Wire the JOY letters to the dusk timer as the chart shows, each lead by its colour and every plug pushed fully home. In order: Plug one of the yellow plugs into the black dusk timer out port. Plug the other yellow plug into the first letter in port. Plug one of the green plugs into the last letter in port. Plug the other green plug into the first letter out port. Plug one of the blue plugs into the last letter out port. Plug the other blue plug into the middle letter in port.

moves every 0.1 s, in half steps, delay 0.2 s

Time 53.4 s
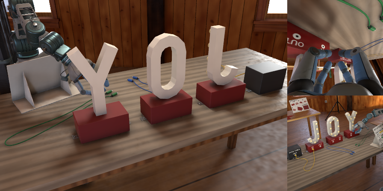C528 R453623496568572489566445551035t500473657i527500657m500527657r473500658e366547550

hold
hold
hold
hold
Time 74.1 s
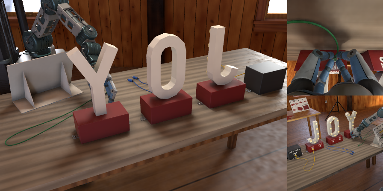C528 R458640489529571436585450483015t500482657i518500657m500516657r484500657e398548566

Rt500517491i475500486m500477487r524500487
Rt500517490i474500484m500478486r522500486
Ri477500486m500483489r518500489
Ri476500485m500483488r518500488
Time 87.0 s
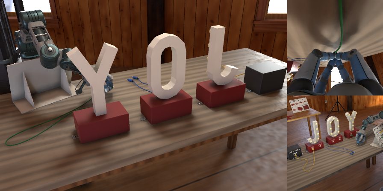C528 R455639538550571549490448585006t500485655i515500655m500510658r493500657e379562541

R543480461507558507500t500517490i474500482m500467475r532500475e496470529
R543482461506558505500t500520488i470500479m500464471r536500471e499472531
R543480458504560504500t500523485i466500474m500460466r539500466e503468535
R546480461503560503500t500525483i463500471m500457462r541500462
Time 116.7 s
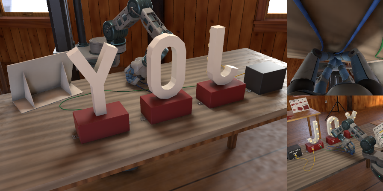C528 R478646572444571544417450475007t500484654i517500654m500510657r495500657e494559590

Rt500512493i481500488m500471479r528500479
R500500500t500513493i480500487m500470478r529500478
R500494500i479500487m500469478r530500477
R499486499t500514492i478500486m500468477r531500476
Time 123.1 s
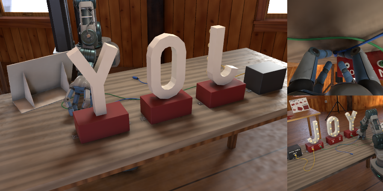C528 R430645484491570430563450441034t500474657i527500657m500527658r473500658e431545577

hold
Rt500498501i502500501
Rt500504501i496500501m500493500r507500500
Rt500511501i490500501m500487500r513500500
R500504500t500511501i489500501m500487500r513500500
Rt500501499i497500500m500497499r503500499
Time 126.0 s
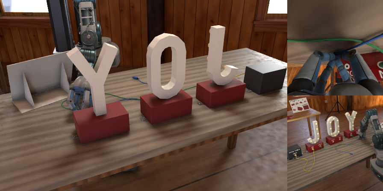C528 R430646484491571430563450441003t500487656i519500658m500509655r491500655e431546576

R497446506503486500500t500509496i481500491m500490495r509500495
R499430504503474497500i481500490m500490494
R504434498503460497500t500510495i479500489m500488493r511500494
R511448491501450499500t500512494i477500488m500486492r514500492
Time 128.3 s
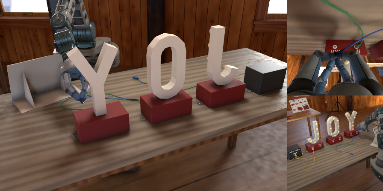C528 R434625483529570435585449483004t500487657i519500659m500510656r490500655e412540585

R505542486500506500500
R505534486499506501500
R504522487
R505514491500502500500
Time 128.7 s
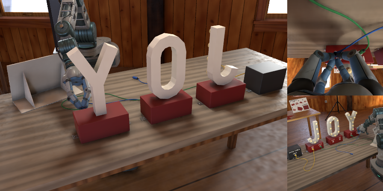C528 R435634481525571434584450478004t500487657i519500659m500510656r490500656e414544580

R503506494
hold
hold
hold
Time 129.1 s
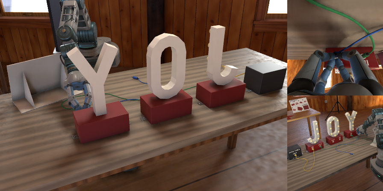C528 R436638478524571433584450477004t500487657i519500659m500510656r490500656e416546577

R500498500t500509495i481500490m500489494r511500494
R501498496t500513493i475500486m500483490r516500490
Rt500514492i474500485m500482489r517500489
R501500496
R501500496
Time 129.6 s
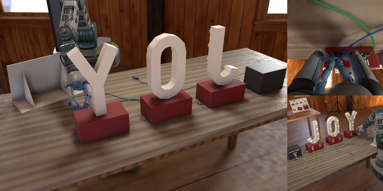C528 R436637478524571433584450477003t500487657i519500659m500509655r490500655e416546577

hold
R503500497t500512493i481500488m500481487r519500488
R503498494t500515491i477500485m500477484r523500484
Rt500500502i500500502m500499502r500500502
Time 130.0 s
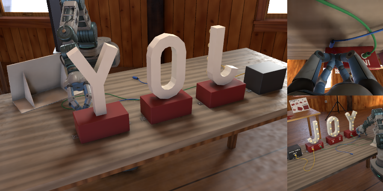C528 R436637477524571434584450477000t500490655i511500655m500509655r491500655e416546576

Rt500500502
Rt500502502i499500502r501500502
Rt500505500i495500500m500495500r505500500
R497498503500504500500t500506499i494500499
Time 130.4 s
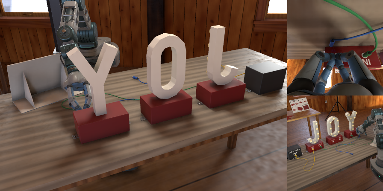C528 R436637476524571433584450477004t500488658i513500658m500511658r489500658e416547576

R493498507500510500500i493500499r506500499
R491496510500516500500t500503499i496500499m500497499r503500499
R489496512500522500500t500494499i504500499m500506499r495500499
R489498512500522500500t500486498i513500498m500514498r486500498
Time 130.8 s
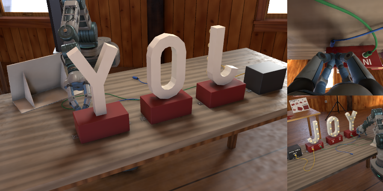C528 R435637477522571433583450474003t500489659i512500659m500511660r489500659e417546577

R489498512500520500500t500485498i514500498m500515498r485500498
R491498510500518500500i511500499
R493496507500514500500
hold
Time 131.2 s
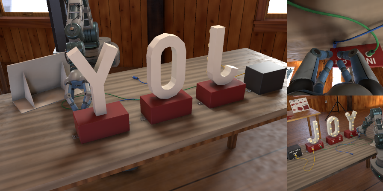C528 R432636480511571430577450461029t500475658i523500658m500524658r477500658e421543579

R497500500
hold
hold
hold
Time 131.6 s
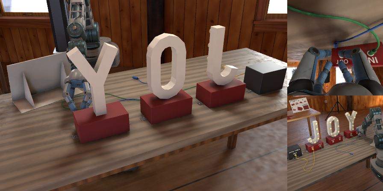C528 R432636480508571430575450458035t500473657i527500658m500527658r473500657e423542580

R501506499
R503512494
R504516493
R504514493
R503514494
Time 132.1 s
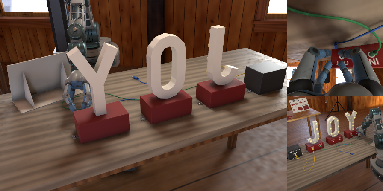C528 R432638479508571430575450458035t500473657i527500658m500527658r473500657e423543579

R501514496
R501514499
R501514499
R501516501
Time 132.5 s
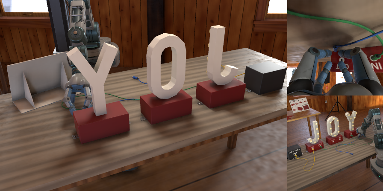C528 R432641478508571430575450457035t500473657i527500658m500527658r473500657e423545577

R500518500
R500516500
R500514500
R500508500
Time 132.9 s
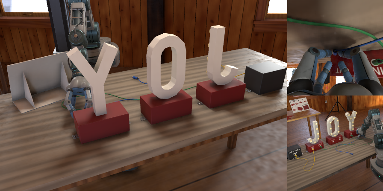C528 R433644478508571430575450458035t500473657i527500658m500527658r473500657e424547575

Ri501500500
hold
hold
Rt500503501i496500501m500494500r505500500
hold
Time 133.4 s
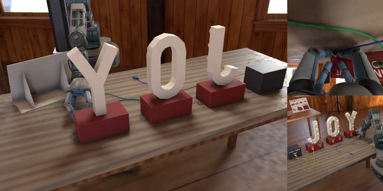C528 R432645478507571429575450458034t500474657i526500657m500527658r473500657e424548574

Rt500504500i496500500r505500500
Rt500505500i495500500m500494500r505500500
Ri495500500m500494500r505500500
Rt500499500i501500500m500494500r505500500
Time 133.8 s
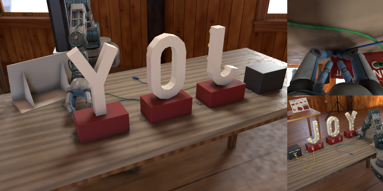C528 R432646478507571430575450458025t500478657i522500658m500522658r478500657e424548574

Ri501500500m500494500r505500500
Rm500494500r505500500
Rm500494500r505500500
Rm500494500r505500500
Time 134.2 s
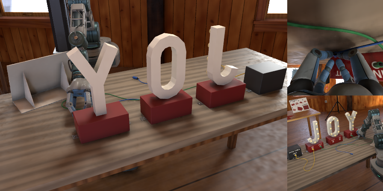C528 R433646478508571430575450458018t500479658i521500658m500516658r483500657e424548574

Rm500494500r505500500
Rm500493499r506500500
Rm500492498r507500499
Rm500492498r508500498
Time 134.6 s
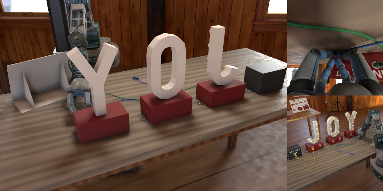C528 R433646478508571430575450458013t500478657i521500658m500510659r487500658e424548574

Rr509500498
Ri499500499m500494497
Rt500511495i481500491m500476485r523500486
Rt500523488i465500478m500460469r539500470
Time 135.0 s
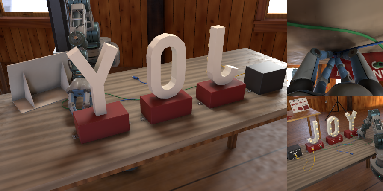C528 R433646478508571430575450458012t500478657i521500658m500509661r489500661e424548574

Rt500529481i457500466m500451454r548500455
Ri462500469
Rt500523485i465500472m500455459r545500460
Rt500519489i471500480m500461468r539500469
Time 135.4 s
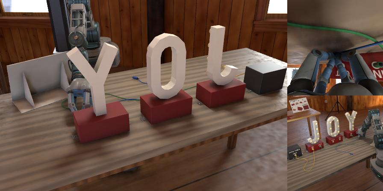C528 R433646478508571430575450458004t500483655i513500655m500507659r491500660e424548574

Rt500513493i479500487m500468477r532500477
Rt500510495i484500490m500473482r527500482
hold
R500496500i483500490
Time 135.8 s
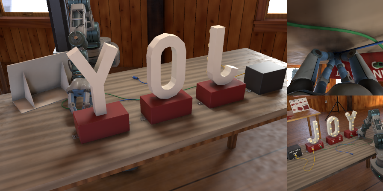C528 R433646478508571430575450458004t500483655i514500655m500507659r490500660e424548574

R500490500
R499478504
R494468513
R480458531503498500500
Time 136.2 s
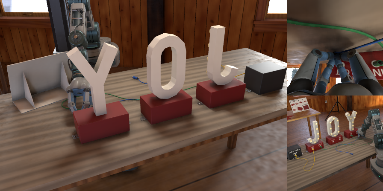C528 R433644478508571430575450458004t500483655i514500655m500507660r490500660e424547574

R464448554507494498500
R474440549506482497500t500511494i481500489m500470480r530500480
R505438513501464499500t500514492i477500485m500466475r534500475
R529448483497456500500t500517490i473500481m500462470r538500471
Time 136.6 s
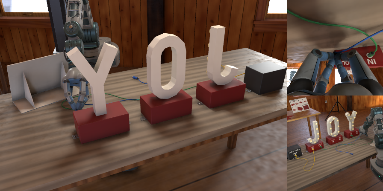C528 R429637484509572431576450458004t500483655i514500655m500507660r490500660e420541583

R531462477496462502500t500520488i469500477m500458465r541500466
R522474485494476500500t500523485i466500473m500455460r545500461
R512488492t500522486i466500474m500456461r544500462
Rt500517490i473500482m500463471r537500471
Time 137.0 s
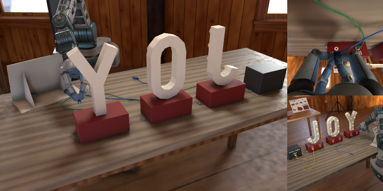C528 R433625484527571435585450481004t500484655i514500655m500506659r490500660e413539586

Rt500512494i481500488m500470479r530500479
Rt500510495i483500490m500473482r527500482
hold
hold
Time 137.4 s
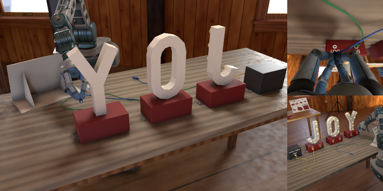C528 R434624484529570435585450483004t500483655i514500655m500506659r490500660e413540586

R501514496503496500500
R502530491506494503500
R504542487507492504500
R508544485507492504500
R506540484506492503500
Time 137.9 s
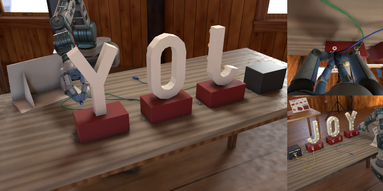C528 R434626483530571437585450484004t500483655i514500655m500507659r490500660e412541583

R506534484504494501500
R508522485503496500500
R506512487
hold
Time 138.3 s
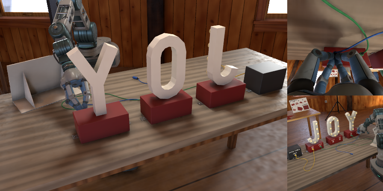C528 R435636480532575442587453487004t500483655i514500655m500507659r490500660e412547576

hold
hold
R500500500
hold
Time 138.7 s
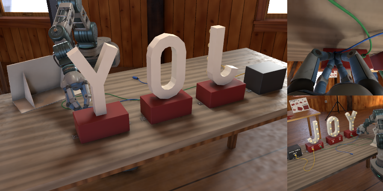C528 R436638478532576443587453487004t500483655i514500655m500507659r490500660e412549574

hold
R501500499
R503500497
R501500496
R501500496
R501498496
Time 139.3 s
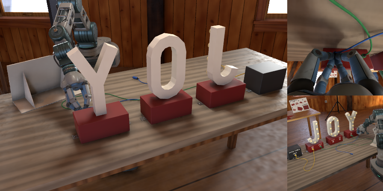C528 R437638477532576443587453487004t500483655i514500655m500507659r490500660e413549574

R503498494
Rt500513493i479500486m500468477r532500477
R503500494t500516491i475500483m500464473r536500473
R504500493t500519489i471500479m500461468r540500468
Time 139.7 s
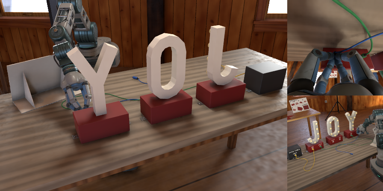C528 R437638477532576443587453487004t500483655i514500655m500507659r490500660e413549573

R504498490t500521487i467500475m500457463r543500464
Rt500524485i464500471m500454458r546500459
R505500491t500525483i462500469m500453455r548500456
R505500491
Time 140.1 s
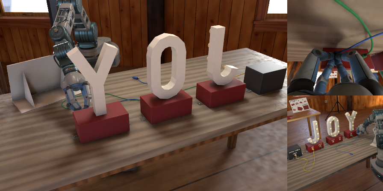C528 R437638477532576444587453487003t500484655i514500655m500506659r490500660e413550573

R507498490
R506498487
R508498485
R509498484497500500500
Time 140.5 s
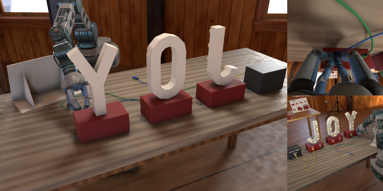C528 R437638476532576444587453487003t500484655i514500655m500505659r490500660e413550573

R510498483
R510498483
R512500481
R513500480
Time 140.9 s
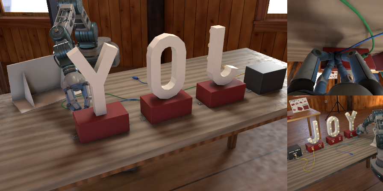C528 R437638476532577444588454486003t500484655i514500655m500506659r490500659e414550572

R515500478
R517500475
R519500474
hold
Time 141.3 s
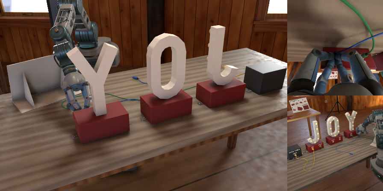C528 R437638475532577444588454486003t500484655i514500655m500506659r491500659e414551572

hold
R512500481
R507500490
R501500496
R499500501
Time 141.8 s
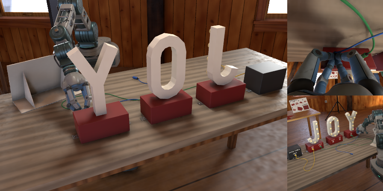C528 R437638475532577444588454486003t500484655i514500655m500506659r491500659e414551572

R499498501
hold
R503498497t500522486i465500473m500456461r544500462
R505498491t500523485i464500471m500456459r545500460
Rt500518490i472500480m500467472r535500472
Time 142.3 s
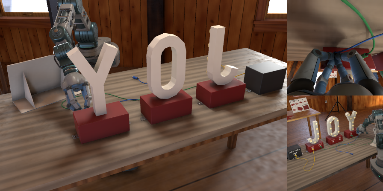C528 R437638475532576443587453487003t500484655i514500655m500506659r491500659e414550573

Rt500506498i490500495m500492490r511500490
R505498491t500497503i504500502m500512498r492500498
R505496491t500496503i507500502m500513499r490500499
Rt500495503
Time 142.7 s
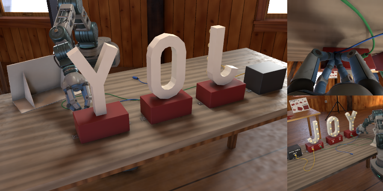C528 R437638475532576444588453487003t500484655i514500655m500506659r490500659e414550572

Ri506500502m500509502r489500503
Ri504500502m500509503r488500504
R504498496m500510504r486500505
R503498497t500501499i499500500m500511504r485500505
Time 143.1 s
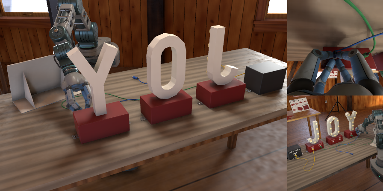C528 R437638475532576443588454487016t500479658i521500658m500514655r488500654e414550572

R503498497m500512504r484500506
R503496497i498500499m500511504r484500506
R501496499m500511504r484500506
R500494500r484500506
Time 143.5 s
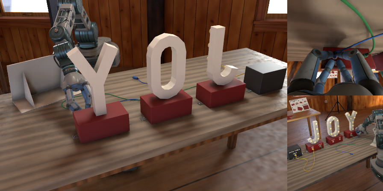C528 R437638476532576443588453487019t500480658i521500658m500518656r484500655e414550572

R500494503t500494500i506500500m500516503r478500505
R498490509t500493500i507500500m500516502r477500504
R494484516m500514501r478500503
R491474522r482500502e487480526
